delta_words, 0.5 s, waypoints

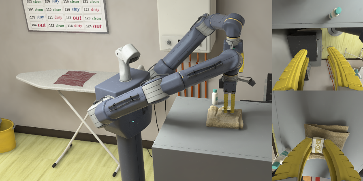R 352 899 1555, -1 100 0, -24 0 -97, 33. L 417 814 1793, 0 100 1, -97 0 23, 60. Camera 946, -4 44 90, 100 8 0

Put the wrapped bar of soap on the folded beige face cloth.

R right 16 down 20 away 6 tipaway 0 open 15 L left 1 up 1 cw 1 close 2
